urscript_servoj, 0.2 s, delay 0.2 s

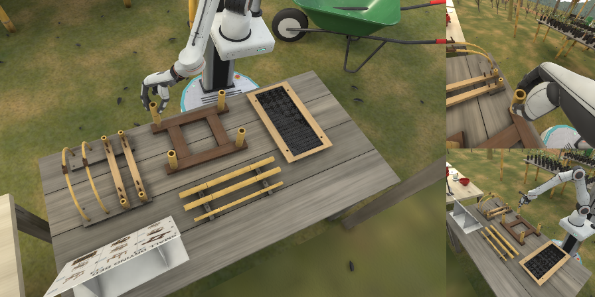R joints 40 24 109 -74 52 130, 443 -502 191, 27 -25 -93, -68 -74 -1, 24, tips 21 42 176, 33 88 178, 8 87 178, -14 61 79, -31 59 72. Torso joints 504. Base. Camera 1233 -508 1189, -45 20 -87, 31 95 6
servoj([0.6996, 0.4262, 1.9022, -1.2833, 0.9153, 2.2631])
rq_move(210)
set_thumb([0.021, 0.042, 0.176])
set_index([0.033, 0.088, 0.178])
set_middle([0.008, 0.087, 0.178])
set_ring([-0.014, 0.061, 0.079])
set_little([-0.031, 0.059, 0.072])
set_torso([0.504])
set_base([0.000, 0.000, 0.0000])

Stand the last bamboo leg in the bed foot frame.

servoj([0.7090, 0.4455, 1.9409, -1.3176, 0.9188, 2.3367])
rq_move(238)
set_thumb([0.024, 0.066, 0.169])
set_index([0.032, 0.075, 0.174])
set_middle([0.008, 0.076, 0.173])
set_little([-0.030, 0.059, 0.072])
